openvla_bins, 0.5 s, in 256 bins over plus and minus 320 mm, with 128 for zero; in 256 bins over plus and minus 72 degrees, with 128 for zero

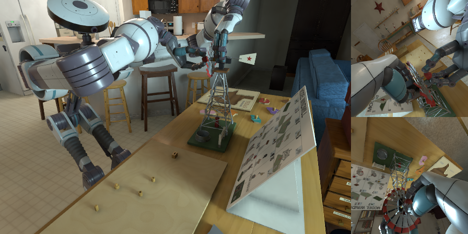R 114 -251 881, 90 18 -39, 20 64 74, 17, tips 22 38 154, 34 76 155, 9 76 154. L 188 -247 844, -1 93 38, 43 -34 84, 33, tips 22 -32 153, 30 -85 154, 6 -87 154. Camera 491, -2 -90 -44

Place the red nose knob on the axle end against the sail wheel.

128 128 128 128 128 128 5 128 128 128 128 128 128 128 128 128 128 128 128 128 128 128 61 128 126 128 128 130 128 128 130 128
